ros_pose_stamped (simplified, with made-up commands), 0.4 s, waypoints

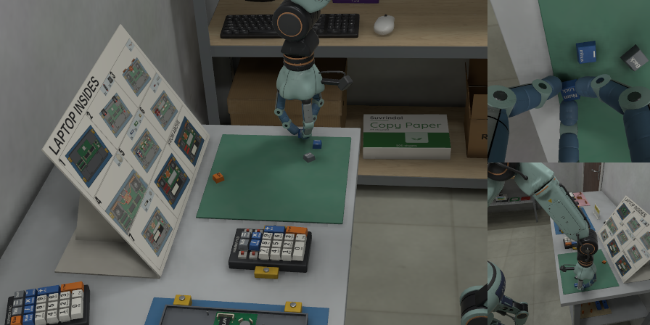R 459 -119 33, 0 0 -100, 64 77 0, 16, tips 0 -16 147, 13 8 146, -14 8 147. Base. Camera 338 1250 960, 14 -80 -59, -99 -12 -8
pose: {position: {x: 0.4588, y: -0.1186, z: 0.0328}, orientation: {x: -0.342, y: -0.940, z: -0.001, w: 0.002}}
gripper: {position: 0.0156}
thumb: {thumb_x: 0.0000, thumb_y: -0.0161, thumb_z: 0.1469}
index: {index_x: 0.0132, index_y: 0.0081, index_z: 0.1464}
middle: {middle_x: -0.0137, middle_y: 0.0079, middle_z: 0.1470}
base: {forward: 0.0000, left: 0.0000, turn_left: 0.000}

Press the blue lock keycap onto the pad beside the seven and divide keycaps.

pose: {position: {x: 0.4590, y: -0.1171, z: 0.0371}, orientation: {x: -0.342, y: -0.940, z: -0.001, w: 0.003}}
gripper: {position: 0.0008}
thumb: {thumb_x: 0.0000, thumb_y: -0.0147, thumb_z: 0.1463}
index: {index_x: 0.0108, index_y: 0.0062, index_z: 0.1452}
middle: {middle_x: -0.0100, middle_y: 0.0063, middle_z: 0.1453}
base: {forward: -0.0001, left: 0.0000, turn_left: 0.000}
